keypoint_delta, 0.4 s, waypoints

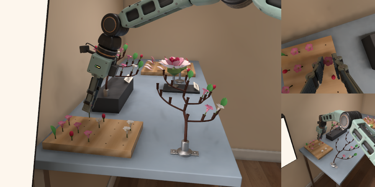R -172 316 838, -35 94 7, 19 -1 98, 25. Base. Camera 401, 0 31 95, 100 -1 0

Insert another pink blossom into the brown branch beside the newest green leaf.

R577403517491496526521504503 B500500500
